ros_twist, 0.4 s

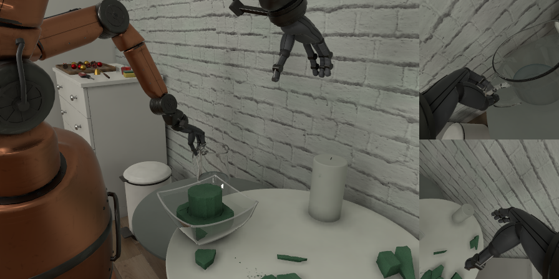R 511 -293 995, 0 0 -100, 100 0 0, 81, tips 12 -18 99, 17 97 100, 3 98 101, -11 98 98. L 585 199 662, 3 -17 -98, -99 -14 0, 7, tips 12 -29 103, 17 -44 104, 3 -52 105, -12 -50 103. Camera 24 -723 1089, 52 79 -33, 83 -55 -1

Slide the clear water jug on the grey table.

right_twist: {linear: {x: 0.000, y: 0.000, z: 0.000}, angular: {x: 0.00, y: 0.00, z: 0.00}}
right_gripper: {position: 0.081}
right_thumb: {thumb_x: 0.000, thumb_y: 0.000, thumb_z: 0.000}
right_index: {index_x: 0.000, index_y: 0.000, index_z: 0.000}
right_middle: {middle_x: 0.000, middle_y: 0.000, middle_z: 0.000}
right_ring: {ring_x: 0.000, ring_y: 0.000, ring_z: 0.000}
left_twist: {linear: {x: -0.038, y: -0.008, z: 0.001}, angular: {x: 0.00, y: -0.01, z: 0.34}}
left_gripper: {position: 0.000}
left_thumb: {thumb_x: -0.001, thumb_y: 0.006, thumb_z: 0.002}
left_index: {index_x: 0.000, index_y: -0.002, index_z: -0.001}
left_middle: {middle_x: 0.002, middle_y: -0.004, middle_z: 0.002}
left_ring: {ring_x: 0.000, ring_y: 0.000, ring_z: 0.000}
